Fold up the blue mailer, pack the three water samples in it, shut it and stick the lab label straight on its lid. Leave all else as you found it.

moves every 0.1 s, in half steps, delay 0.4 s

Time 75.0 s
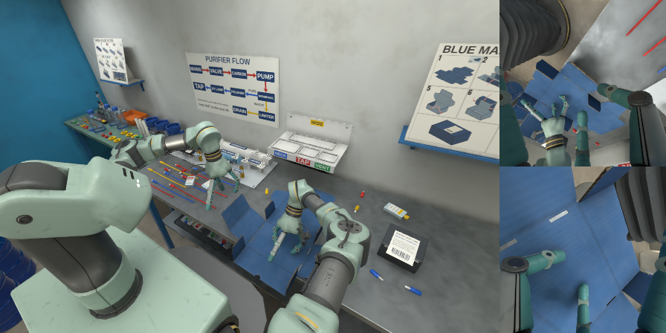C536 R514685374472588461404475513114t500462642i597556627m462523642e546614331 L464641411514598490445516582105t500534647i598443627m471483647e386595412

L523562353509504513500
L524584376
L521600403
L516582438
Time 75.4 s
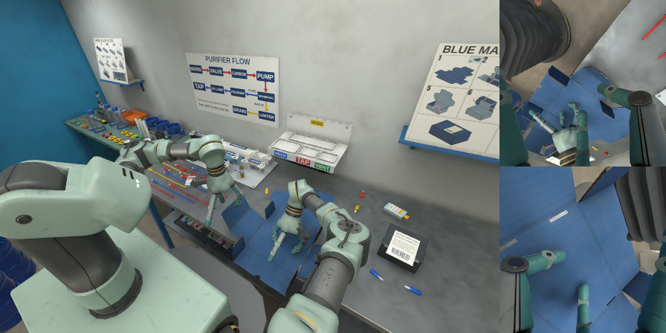C536 R514685374472588461404475513114t500463642i597556627m462523642e546614331 L465646394506600496446507584105t500534647i598443627m471483647e394596413

L508550465500500500500
hold
hold
hold
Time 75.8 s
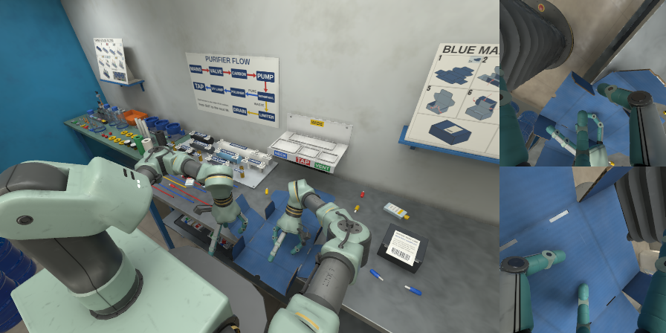C536 R514685374472588461404475513114t500463642i597556627m462523642e546614331 L468658374500600500447500585105t500534647i598443627m471483647e411605413

hold
L500520500
L500542500
L500562500
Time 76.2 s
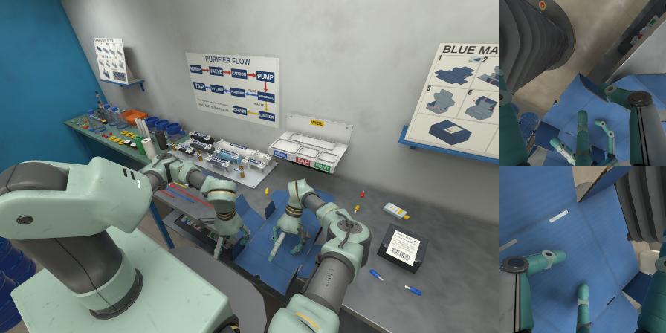C536 R514685374472588461404475513114t500463642i597556627m462523642e546614331 L469664370500600500447500585105t500534647i598443627m471483647e414610412

L500566500
L500548500
L500528500
hold
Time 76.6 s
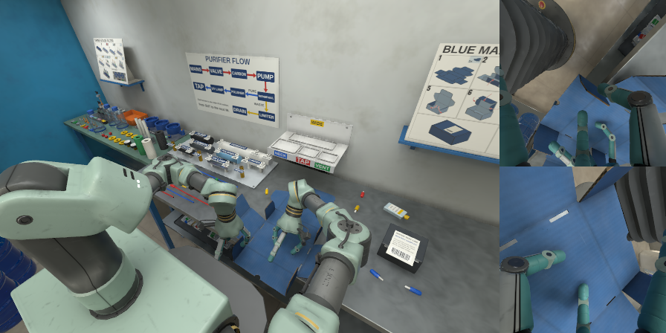C536 R514685374472588461404475513114t500463642i597556627m462523642e546614331 L469668370500600500447500585105t500534647i598443627m471483647e414611411

hold
hold
hold
Lt500490502m506504502
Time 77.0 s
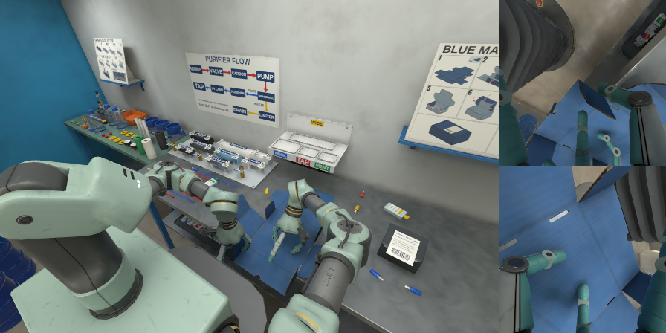C536 R514685374472588461404475513114t500463642i597556627m462523642e546614331 L470675370500600500447500585105t500534647i598443627m471483647e413617410

Lt500485499m514508495
Lt500484499m515509495
Lt500482495m514509494
Lt500483495m514508493
Lt500483494m513508492
Lt500484494m513507491
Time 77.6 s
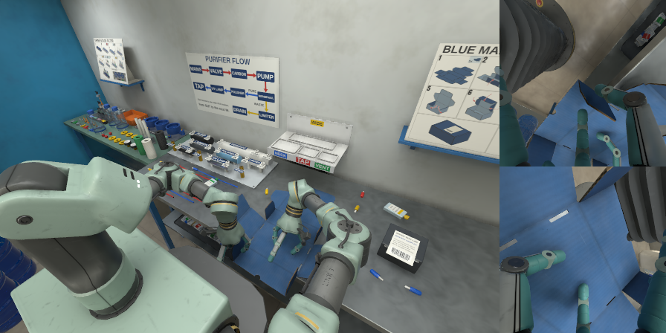C536 R514685374472588461404475513114t500463642i597556627m462523642e546614331 L470676370500600500447500585096t500526648i598443627m476486647e412617410

Lt500484493m512508491
hold
Lm511511490
Lt500489493
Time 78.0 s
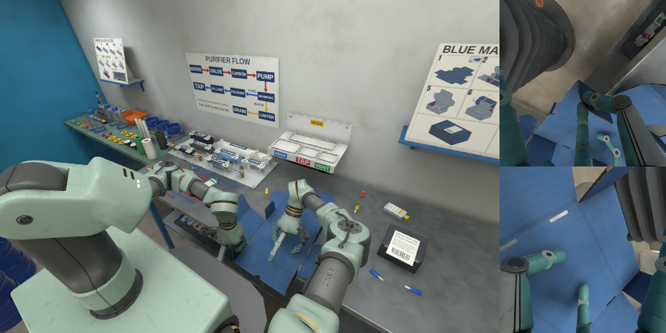C536 R514685374472588461404475513114t500463642i597556627m462523642e546614331 L470676370500600500447500585071t500507644i598443627m491494640e412617410

hold
Lm510512490
hold
L502494499
L510484510
